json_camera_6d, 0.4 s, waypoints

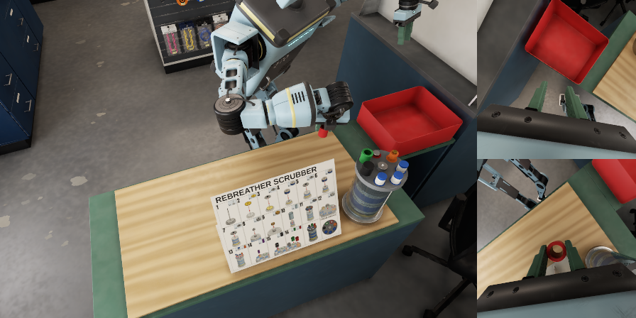R 297 -109 1082, 7 31 95, 100 4 -8, 34. L 668 -483 1257, 21 75 63, -77 52 -37, 36. Base. Camera 1084, -5 -62 -78
{"right": {"position": [0.297, -0.109, 1.082], "rotation": [0.063, -0.949, 0.308, 0.996, 0.039, -0.085], "gripper": 0.034}, "left": {"position": [0.668, -0.483, 1.257], "rotation": [0.599, 0.409, -0.689, -0.774, 0.517, -0.366], "gripper": 0.036}, "base": [0.000, 0.000, 0.000]}

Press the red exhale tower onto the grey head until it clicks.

{"right": {"position": [0.363, -0.118, 1.000], "rotation": [0.549, -0.817, 0.175, 0.797, 0.449, -0.404], "gripper": 0.025}, "left": {"position": [0.668, -0.483, 1.257], "rotation": [0.599, 0.408, -0.689, -0.774, 0.517, -0.366], "gripper": 0.036}, "base": [0.000, 0.000, 0.000]}
